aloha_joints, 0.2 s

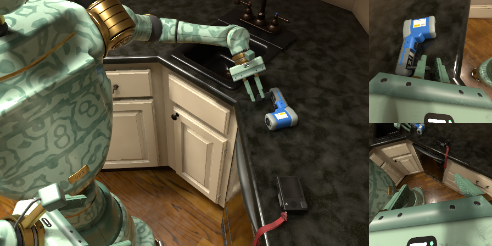R joints 61 36 -29 119 -120 110 -54, 404 -88 316, 6 73 -68, 100 -3 6, 110. L joints -36 43 49 88 -101 74 -116, 292 604 34, 71 -25 -66, -59 -72 -36, 22. Torso joints 409. Camera 673 -179 836, -45 49 -75, 74 67 0
[-0.625, 0.754, 0.856, 1.535, -1.759, 1.284, -2.027, 0.20, 1.061, 0.624, -0.508, 2.080, -2.091, 1.920, -0.946, 1.00, 0.409]

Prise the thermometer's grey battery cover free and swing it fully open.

[-0.649, 0.752, 0.882, 1.511, -1.737, 1.306, -2.074, 0.20, 1.061, 0.624, -0.508, 2.080, -2.092, 1.920, -0.946, 1.00, 0.409]
